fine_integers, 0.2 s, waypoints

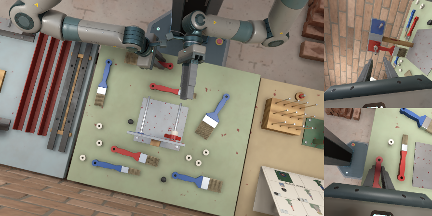R 291 -92 32, 0 37 -93, 100 2 1, 22. L 437 30 233, 99 10 -6, -2 -35 -94, 40. Base. Camera 594 -15 1166, -10 -3 -99, -22 98 -1
29058,-9172,3170,-19939,-20341,-3941,2195,43723,2995,23284,-15515,9663,-13577,3961,0,0,0

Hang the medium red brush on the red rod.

34055,-3974,9170,-23377,-19331,-6911,0,41454,8638,18284,-19891,11506,-17979,3961,-34,-22,-2
